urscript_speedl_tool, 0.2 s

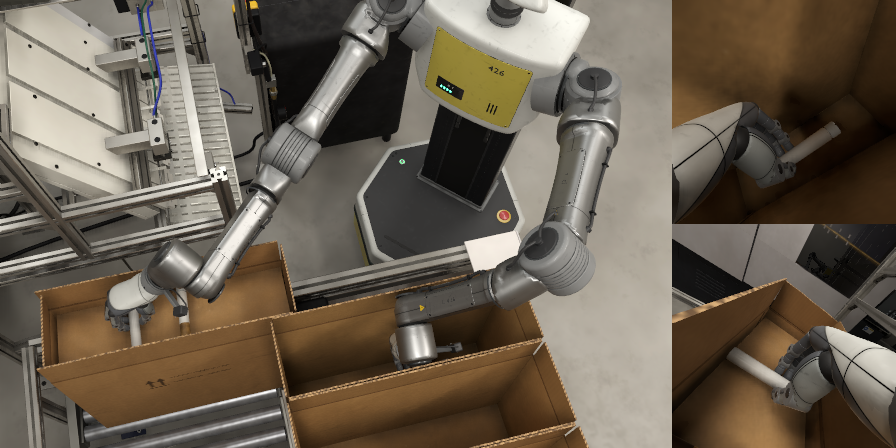R -416 1471 416, -11 98 -14, -97 -14 -21, 19, tips 15 31 134, 25 65 136, 6 65 136, -11 65 132. L 201 1607 346, 13 88 -46, 21 -48 -85, 15, tips 16 -33 134, 25 -64 135, 7 -64 135, -11 -62 131. Camera 2368, 1 91 40, 100 -1 0

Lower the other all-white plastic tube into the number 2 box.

speedl(in_tool([0.000, 0.000, 0.000, 0.00, 0.00, 0.00]), a=5) # right
rq_move(246) # right
set_thumb([-0.002, 0.019, -0.006]) # right
set_index([0.000, 0.000, 0.000]) # right
set_middle([0.000, 0.009, -0.003]) # right
set_ring([0.000, -0.008, 0.000]) # right
speedl(in_tool([0.035, -0.101, 0.195, 0.04, 0.07, -0.11]), a=5) # left
rq_move(254) # left
set_thumb([0.000, 0.000, 0.000]) # left
set_index([0.000, 0.000, 0.000]) # left
set_middle([0.000, 0.000, 0.000]) # left
set_ring([0.000, 0.000, 0.000]) # left
